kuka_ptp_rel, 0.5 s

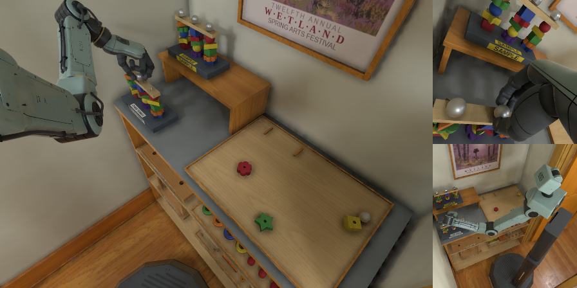R joints -38 34 78 -41 -107 75, 638 278 177, 2 -2 -100, 63 -78 3, 20, tips 20 35 149, 31 75 150, 8 75 150, -13 51 68. Torso joints 833. Base. Camera 55 -283 678, 59 25 -76, 39 -92 0

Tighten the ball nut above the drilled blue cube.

PTP_REL {A1 3.90, A2 -9.27, A3 15.79, A4 11.85, A5 14.71, A6 -32.50}
GRIP(27.8)
SET_thumb({thumb_x 0.1, thumb_y -3.4, thumb_z 0.1})
SET_index({index_x 0.2, index_y 4.7, index_z 0.2})
SET_middle({middle_x 0.2, middle_y 3.6, middle_z 0.2})
